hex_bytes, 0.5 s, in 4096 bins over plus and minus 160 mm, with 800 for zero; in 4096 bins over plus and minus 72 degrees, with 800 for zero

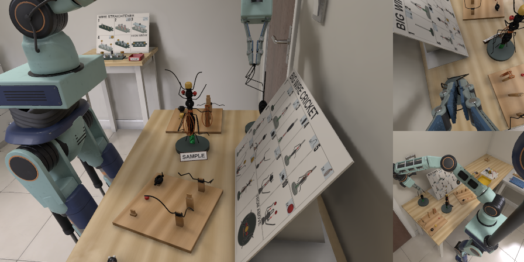R 173 236 874, -7 88 -47, -99 1 16, 8. Base. Camera 489, -2 49 87, 100 5 0

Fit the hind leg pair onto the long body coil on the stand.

8B26818797FB7F380EFFF800800800
